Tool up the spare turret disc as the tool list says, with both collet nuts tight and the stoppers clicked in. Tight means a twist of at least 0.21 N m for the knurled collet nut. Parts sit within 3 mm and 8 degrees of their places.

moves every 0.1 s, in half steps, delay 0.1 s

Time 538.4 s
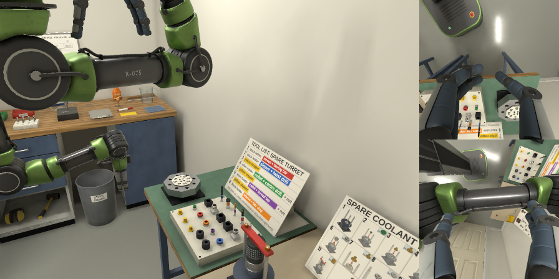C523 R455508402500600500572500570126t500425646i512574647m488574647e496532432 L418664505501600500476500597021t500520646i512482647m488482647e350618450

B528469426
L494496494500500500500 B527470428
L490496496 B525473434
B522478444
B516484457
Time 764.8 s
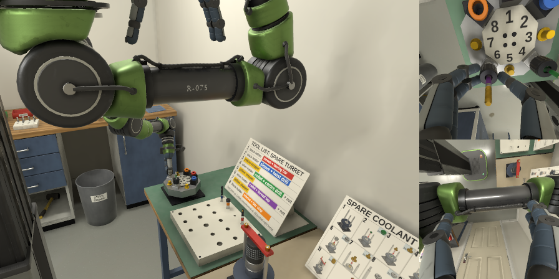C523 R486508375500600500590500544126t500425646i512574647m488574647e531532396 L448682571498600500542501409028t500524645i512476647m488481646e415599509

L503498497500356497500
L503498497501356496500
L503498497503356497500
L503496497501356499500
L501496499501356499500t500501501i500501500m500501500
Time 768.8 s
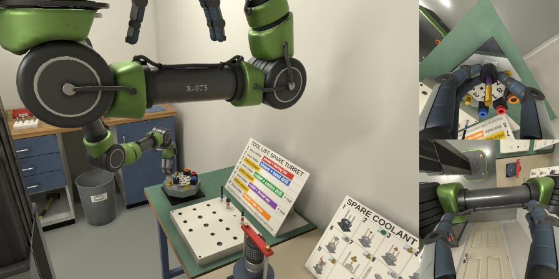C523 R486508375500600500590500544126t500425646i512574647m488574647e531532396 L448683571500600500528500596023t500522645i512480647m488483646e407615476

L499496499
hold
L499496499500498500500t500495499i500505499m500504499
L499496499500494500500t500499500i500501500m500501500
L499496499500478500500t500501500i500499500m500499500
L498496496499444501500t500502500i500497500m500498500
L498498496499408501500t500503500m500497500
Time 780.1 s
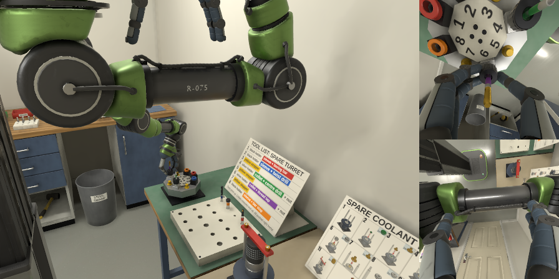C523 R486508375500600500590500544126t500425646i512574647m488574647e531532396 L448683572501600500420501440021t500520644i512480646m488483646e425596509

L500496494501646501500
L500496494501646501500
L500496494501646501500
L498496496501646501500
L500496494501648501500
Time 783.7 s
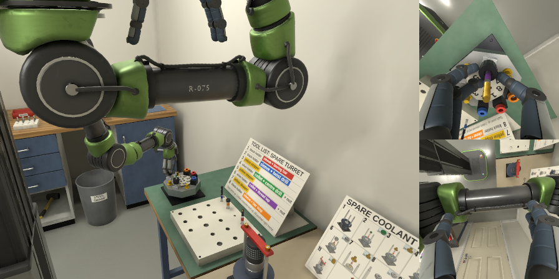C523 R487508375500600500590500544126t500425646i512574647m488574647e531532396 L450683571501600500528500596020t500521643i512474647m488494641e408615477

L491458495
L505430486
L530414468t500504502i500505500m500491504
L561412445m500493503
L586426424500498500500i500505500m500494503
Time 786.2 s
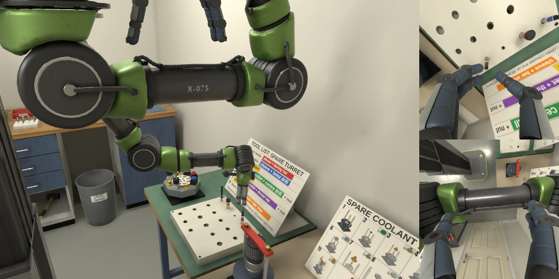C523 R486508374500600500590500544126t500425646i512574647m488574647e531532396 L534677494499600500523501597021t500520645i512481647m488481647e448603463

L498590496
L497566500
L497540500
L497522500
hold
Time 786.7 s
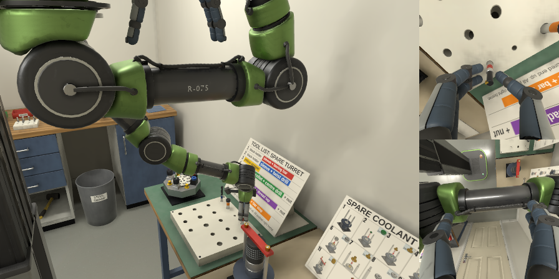C523 R486508375500600500590500544126t500425646i512574647m488574647e531532396 L535693493500600499523501597021t500520645i512481647m488481647e455598464

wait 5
L496498502
hold
hold
hold
L496498502t500498500i500503500m500503500
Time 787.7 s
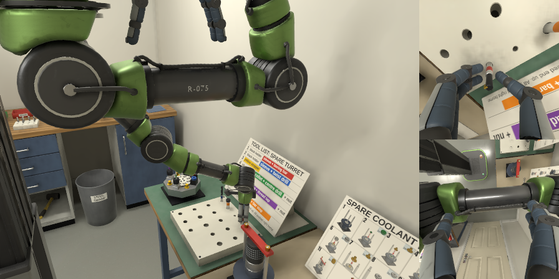C523 R486508374500600500590500544126t500425646i512574647m488574647e531532396 L535694493500600499523501597021t500520645i512481647m488481647e455597464

L496500502t500496500i500505500m500505500
Lt500496500
Lt500496500i500505500m500505500
Lt500496500i500505500m500505500
Lt500496500i500505500m500505500
Lt500495500i500505500m500505500
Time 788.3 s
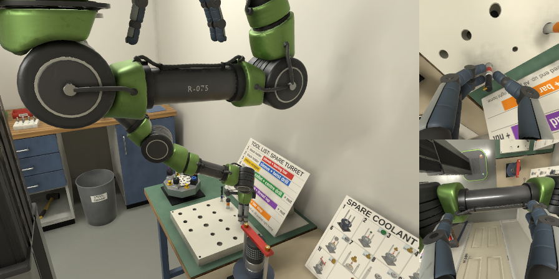C523 R486508374500600500590500544126t500425646i512574647m488574647e531532396 L535694493500600499523501597008t500514645i512488647m488489647e455597464

Lt500501500i500501500m500505500
Lt500501500m500505500
L497496500t500498499i500504498m500501499
L497486500t500493498i500506498m500502498
L497470500m500502498
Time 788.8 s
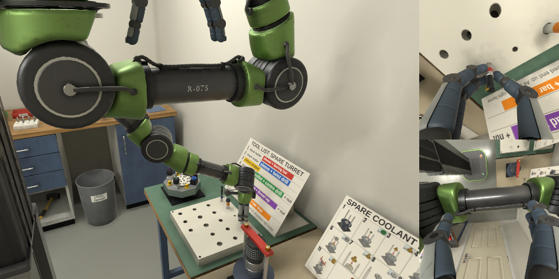C523 R486508374500600500590500544126t500425646i512574647m488574647e531532396 L535694493500600499523501597004t500513646i512489647m488494646e455598464

L496442502i500506498
L492416506m500501500
L478404526i500507497
L460404550500502500500
L442420578
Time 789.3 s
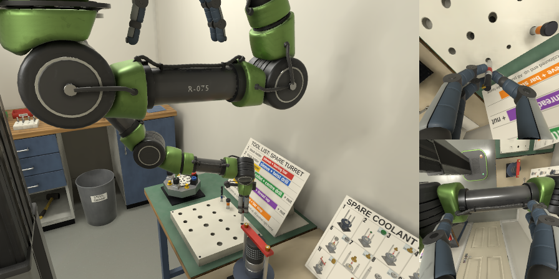C523 R486508374500600500590500544126t500425646i512574647m488574647e531532396 L533679497500600499523500597001t500511645i512489647m488495645e445604464

L432434595499504501500
L426452604
L423460606499504501500
L421470609499504501500
L421474609499504501500
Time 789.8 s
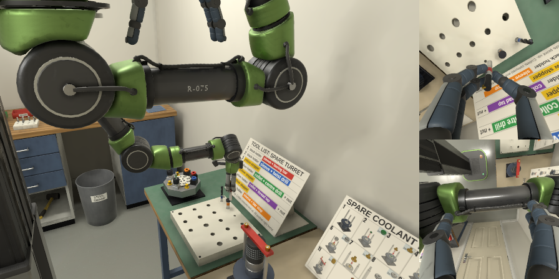C523 R486508375500600500590500544126t500425646i512574647m488574647e531532396 L520669515500600498525502597001t500511645i512489647m488495645e433609469

L421478609499504501500
L421482609
L419486611499504501500
L421488612
L419490611499504501500
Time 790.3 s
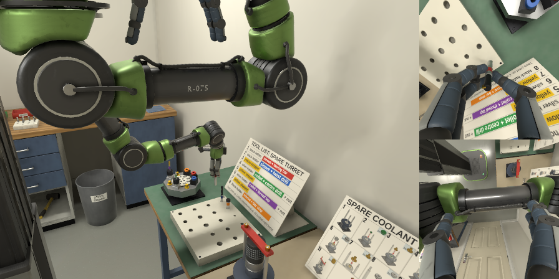C523 R486508375500600500590500544126t500425646i512574647m488574647e531532396 L504665539499600497528503596001t500511645i512489647m488495645e427610476

L419492611
L419496611499504501500
L421502609
L425506602
L434510589500502500500
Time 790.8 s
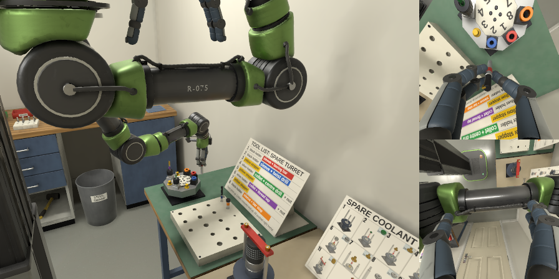C523 R486508375500600500590500544126t500425646i512574647m488574647e531532396 L488665562498600495530505595001t500511645i512489647m488495645e424608485

L451518563
L468522539500502500500
L485522516
L493516504
hold
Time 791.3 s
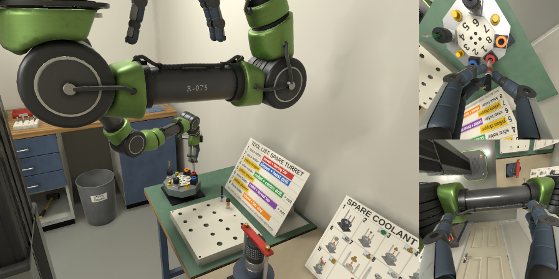C523 R486508375500600500590500544126t500425646i512574647m488574647e531532396 L480669574497600495532506595001t500511645i512489647m488495645e424607490

hold
hold
hold
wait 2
L501498496
hold
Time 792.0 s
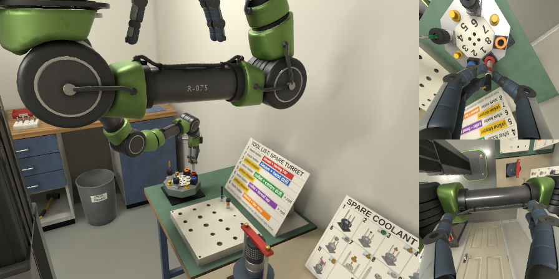C523 R486508375500600500590500544126t500425646i512574647m488574647e531532396 L480670574498600495531505595001t500511645i512489647m488495645e424607490

hold
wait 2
L497498497501500501500
L497500497504500504500
L497504497
L498510496
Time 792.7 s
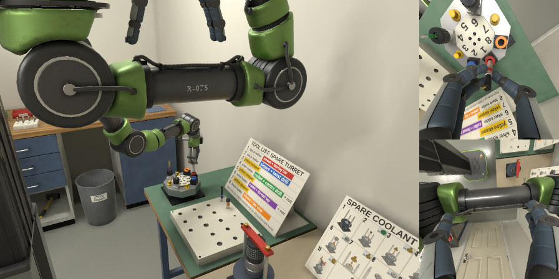C523 R486508375500600500590500544126t500425646i512574647m488574647e531532396 L480670573496600496531505595001t500511645i512489647m488495645e424607490

L498522496
L498532496
L499536499
L499536499
L499526499
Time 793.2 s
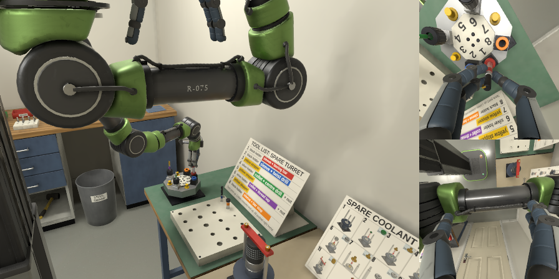C523 R486508375500600500590500544126t500425646i512574647m488574647e531532396 L480676573496600497531505595001t500511645i512489647m488495645e425607490

L499518499
hold
Lt500497499i500508497
hold
hold
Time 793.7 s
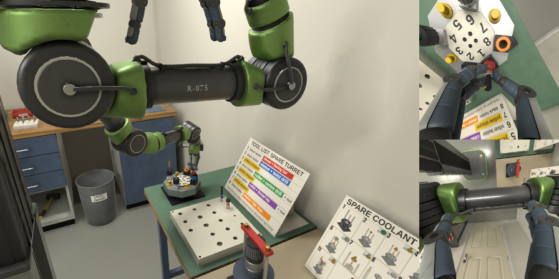C523 R486508375500600500590500544126t500425646i512574647m488574647e531532396 L480679573496600497531504595002t500511645i512489647m488495645e425606491

Lt500498500i500504499
Lt500499500i500499500
Lt500501500i500498500m500498500
Lt500503500i500497500m500497500
Lt500505499i500497499m500495500
Lt500506500i500495500m500491501
Lt500504500i500497500m500492501
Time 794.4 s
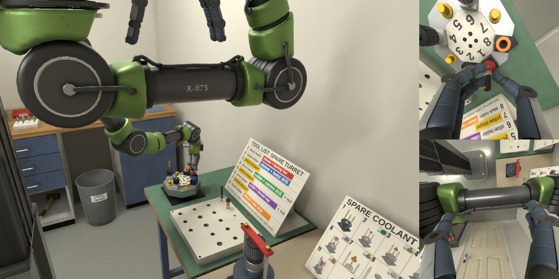C523 R486508375500600500590500544126t500425646i512574647m488574647e531532396 L480679573496600497531504595008t500514645i512486647m488492645e425606491

Li500498500m500493501
hold
hold
L497490497
L497478497m500499500
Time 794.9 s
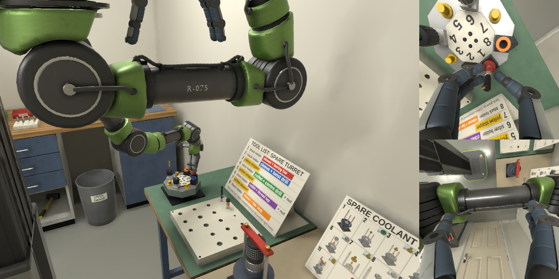C523 R486508375500600500590500544126t500425646i512574647m488574647e531532396 L480679573496600497531504595016t500517645i512483647m488484646e425606491

L499452499
L499420499
L504392493
L512376481
L533388460t500501500i500499500m500499500
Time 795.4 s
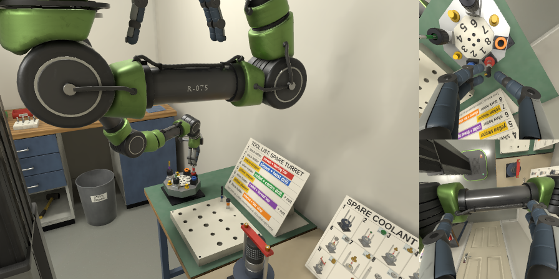C523 R486508375500600500590500544126t500425646i512574647m488574647e531532396 L480666573496600497531504595017t500517645i512483647m488484646e424607489

L558420431501500499500
L580460408
L591494396501500496500
L592520395
L589538395501500496500
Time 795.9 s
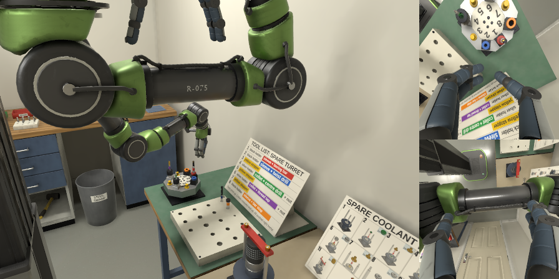C523 R486508375500600500590500544126t500425646i512574647m488574647e531532396 L496655556498600498531502595018t500518645i512482647m488483646e427609482

L587554398
L583566402501500496500
L573584415
L559600432
L540614452
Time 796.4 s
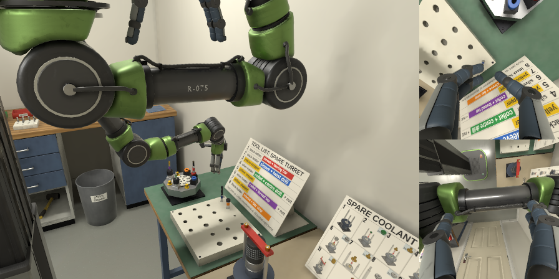C523 R486508375500600500590500544126t500425646i512574647m488574647e531532396 L511667538499600499531501595019t500518645i512482647m488483646e433608476

L519622474
L507612487
L498590496
L497560497
L496536499
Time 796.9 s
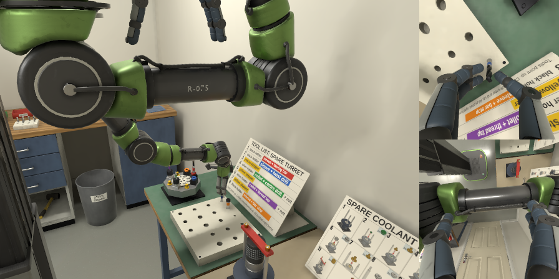C523 R486508375500600500590500544126t500425646i512574647m488574647e531532396 L515690533499600499531501595019t500518645i512482647m488483646e438605477

L497518500501500499500
hold
hold
L499498499
hold
hold
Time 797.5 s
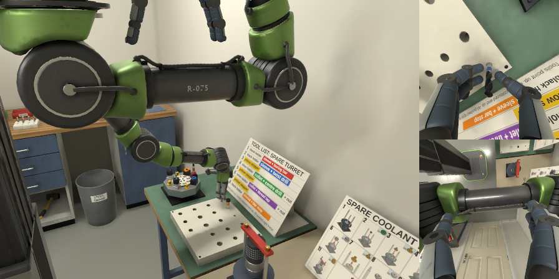C523 R486508375500600500590500544126t500425646i512574647m488574647e531532396 L515694533500600499531501595019t500518645i512482647m488483646e439605478

Lt500495500i500506499m500504500
L499500499
Li500506500m500504500
Lt500495500i500505500m500505500
Lt500495500i500504500
Lt500495500i500505500m500505500
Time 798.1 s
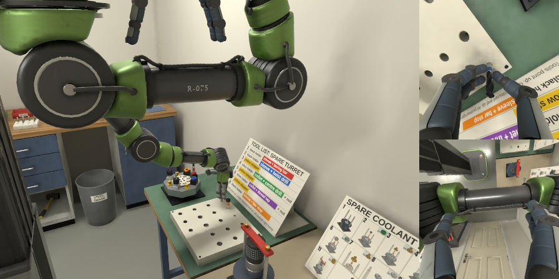C523 R486508375500600500590500544126t500425646i512574647m488574647e531532396 L515694533500600499531501595006t500512646i512489647m488488646e440605478

Lt500500499i500501500m500505500
Lt500501500m500505500
Li500500499m500505500
Lt500497499i500503499m500500499
L497486500t500493497i500505498m500502498
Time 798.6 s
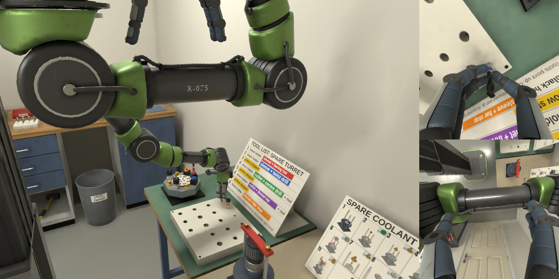C523 R486508375500600500590500544126t500425646i512574647m488574647e531532396 L515694533500600499531501595003t500512646i512489647m488494646e440605478

L497470500i500506498
L496440502t500495498
L490414504
L468400522
L443402542499500501500i500506498
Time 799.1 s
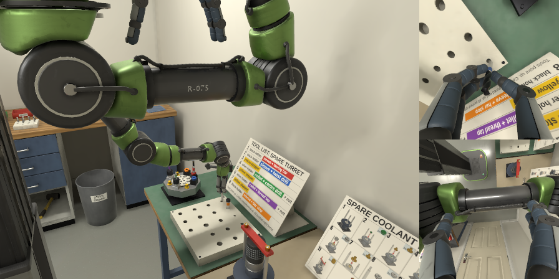C523 R486508375500600500590500544126t500425646i512574647m488574647e531532396 L514682534500600500531500595000t500509644i512489647m488495645e434608476

L418416563497500503500
L406430573494500503500
L396446580494500503500
L393456583494500503500
L396470580
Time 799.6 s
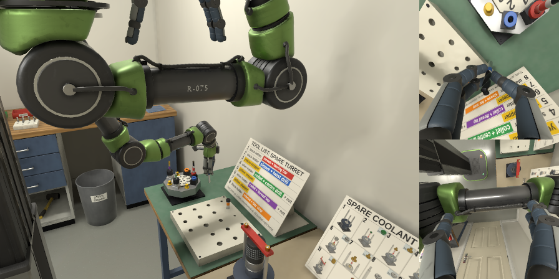C523 R486508375500600500590500544126t500425646i512574647m488574647e531532396 L495668549499600497531504595000t500509644i512489647m488495645e425611478

L401482574497500503500
L425502556497500503500
L451514537
L476520516
L490518504
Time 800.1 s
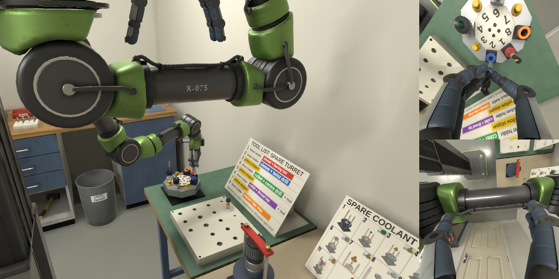C523 R486508375500600500590500544126t500425646i512574647m488574647e531532396 L481668561497600494531506595000t500509644i512489647m488495645e420611481

hold
L497504497
hold
hold
L499498499
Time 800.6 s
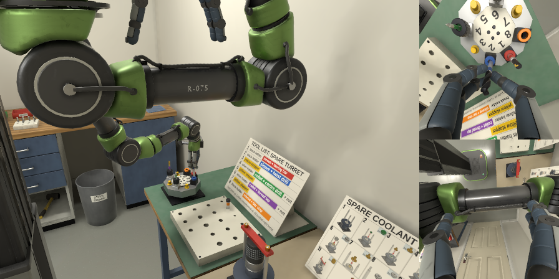C523 R486508375500600500590500544126t500425646i512574647m488574647e531532396 L481670561497600495531506595000t500509644i512489647m488495645e420611481

hold
L501500499500500503500
L504500496497502509500
L504504496497502511500
L503508494t500497499i500507497
L500518497
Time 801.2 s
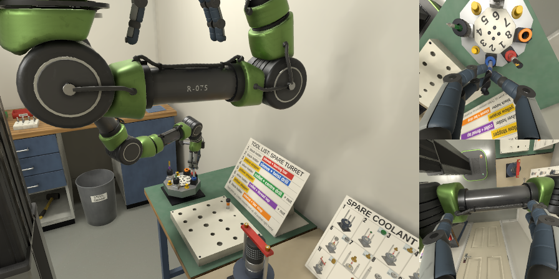C523 R486508375500600500590500544126t500425646i512574647m488574647e531532396 L481671561492599494532509594000t500509644i512489647m488495645e422610483

L500528497
L499534499
L497536497
L497532497
L499524499
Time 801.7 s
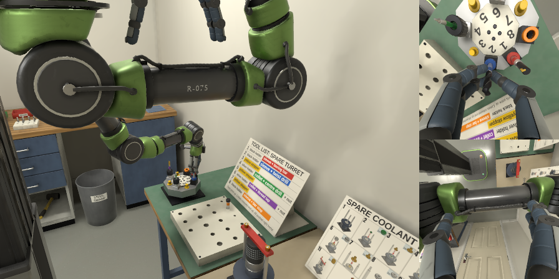C523 R486508375500600500590500544126t500425646i512574647m488574647e531532396 L481678561492599493532509594000t500509645i512490647m488495645e423610483

hold
L499504499
hold
hold
Lt500498500i500503499
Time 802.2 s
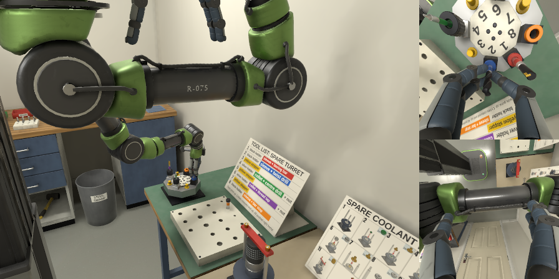C523 R486508375500600500590500544126t500425646i512574647m488574647e531532396 L481679561492599494532509594000t500509645i512490647m488495645e423610483

Lt500500501i500500501
Lt500502500i500498500m500498500
Lt500503500i500497500m500497500
Lt500504499i500496499m500495500
Lt500505500i500496500m500493501
Lm500493501
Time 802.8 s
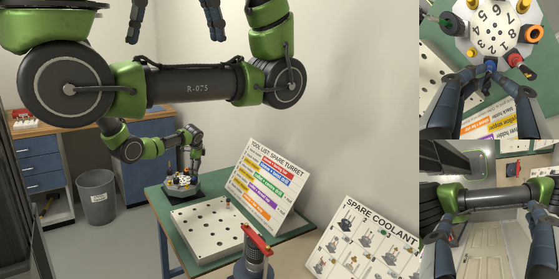C523 R486508375500600500590500544126t500425646i512574647m488574647e531532396 L481680561492599494532509594006t500513645i512486647m488492645e423610483

Lt500503501m500494502
Lm500496501
Lm500497501
L500492497t500501500
L500478497
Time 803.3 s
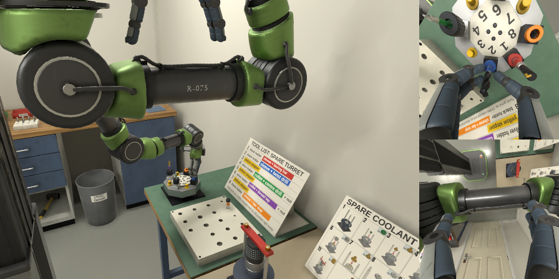C523 R486508375500600500590500544126t500425646i512574647m488574647e531532396 L481680561492599494532509594015t500516646i512484647m488485646e423610483

L499450499
L499418499
L503394494
L512386484500498500500
L533408462501498499500t500506500i500494500m500494500
